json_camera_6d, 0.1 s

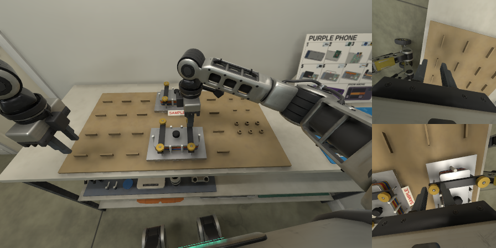R 14 -17 517, 0 65 76, 9 76 -64, 33. L -332 55 398, 0 64 77, -3 -77 64, 33. Base. Head -10 50. Camera 473, 0 -64 -77
{"right": {"position": [0.014, -0.017, 0.517], "rotation": [0.996, -0.067, 0.058, 0.089, 0.761, -0.643], "gripper": 0.033}, "left": {"position": [-0.332, 0.055, 0.398], "rotation": [-1.000, 0.020, -0.022, -0.029, -0.769, 0.639], "gripper": 0.033}, "base": [0.000, 0.000, 0.000], "head": [-0.169, 0.871]}

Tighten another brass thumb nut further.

{"right": {"position": [0.014, -0.018, 0.517], "rotation": [0.996, -0.069, 0.060, 0.092, 0.762, -0.642], "gripper": 0.038}, "left": {"position": [-0.332, 0.055, 0.398], "rotation": [-1.000, 0.020, -0.022, -0.029, -0.769, 0.639], "gripper": 0.033}, "base": [0.000, 0.000, 0.000], "head": [-0.169, 0.871]}
